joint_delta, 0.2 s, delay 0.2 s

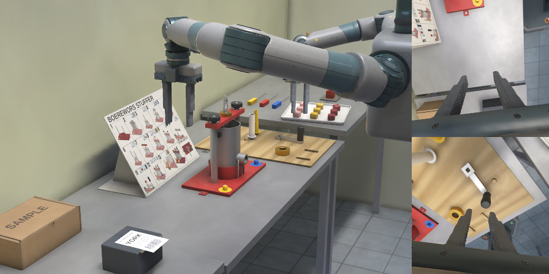R joints 98 74 -112 101 -71 75 75, 500 -451 134, -11 31 -95, -81 -58 -9, 37. L joints 120 53 -115 99 -73 87 -51, 598 369 314, 0 0 -100, -100 3 0, 57. Torso joints 704. Camera -260 1982 884, 41 -85 -32, -90 -43 0

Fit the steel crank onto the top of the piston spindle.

R527458483506431514378500 L501500500500500501500500
